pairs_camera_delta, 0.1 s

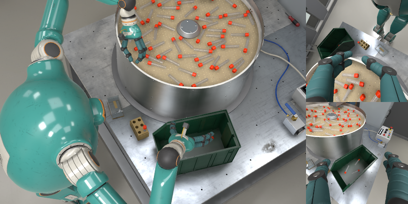R 142 106 1582, 39 -32 86, 90 30 -30, 126, tips 0 -75 146, 12 74 147, -12 74 147. L -75 -179 1774, 12 90 42, -85 -13 52, 22, tips 0 20 146, 12 -19 147, -12 -19 147. Base. Camera 2522, 4 -50 -87

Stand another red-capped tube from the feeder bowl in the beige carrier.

R: position x=+0 y=+0 z=+0 | L: position x=+5 y=-52 z=+25 rotation rx=+12.5 ry=+2.5 rz=+6.1 thumb thumb_x=+0 thumb_y=+0 thumb_z=+0 middle middle_x=+0 middle_y=+1 middle_z=+0
